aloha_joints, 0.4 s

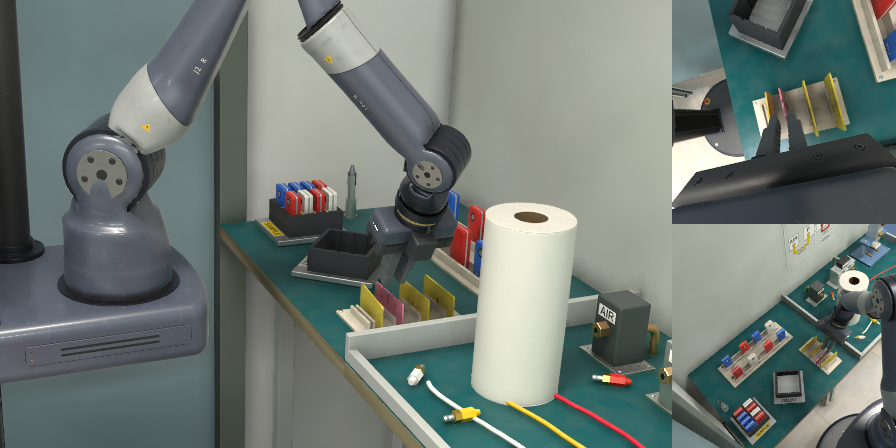R joints 29 40 96 27 60 44, 427 -101 75, -1 45 -89, 100 1 -1, 13. Torso joints 468. Base. Camera -234 -1405 677, 38 86 -34, 92 -39 3
[0.501, 0.705, 1.684, 0.468, 1.054, 0.761, 0.12, 0.468, 0.000, 0.000, 0.000]

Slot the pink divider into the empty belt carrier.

[0.501, 0.710, 1.685, 0.470, 1.046, 0.756, 0.12, 0.468, 0.000, 0.000, 0.000]
